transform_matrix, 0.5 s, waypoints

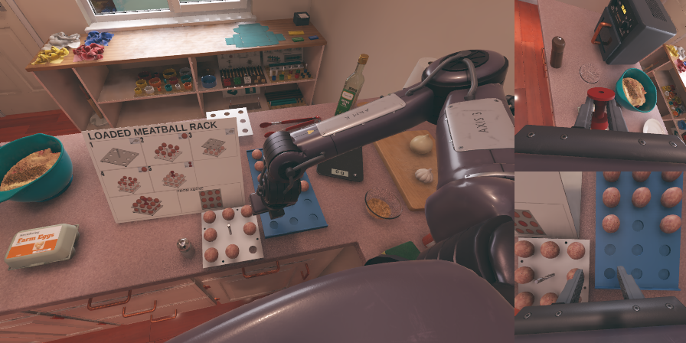R 399 -183 106, 29 -4 -96, -12 -99 0, 52. L 482 505 347, 61 42 -67, 77 -51 38, 21. Base. Head -23 53. Camera 124 -29 692, 55 -24 -80, -40 -92 0
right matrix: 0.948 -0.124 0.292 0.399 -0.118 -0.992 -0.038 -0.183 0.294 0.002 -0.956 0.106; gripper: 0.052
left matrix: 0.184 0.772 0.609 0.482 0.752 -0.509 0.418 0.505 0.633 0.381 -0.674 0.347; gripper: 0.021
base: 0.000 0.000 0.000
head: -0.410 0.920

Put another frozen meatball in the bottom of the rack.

right matrix: 0.904 -0.325 0.278 0.465 -0.311 -0.946 -0.096 -0.355 0.294 0.001 -0.956 0.086
left matrix: 0.184 0.772 0.609 0.481 0.752 -0.509 0.418 0.504 0.633 0.381 -0.674 0.347; gripper: 0.009
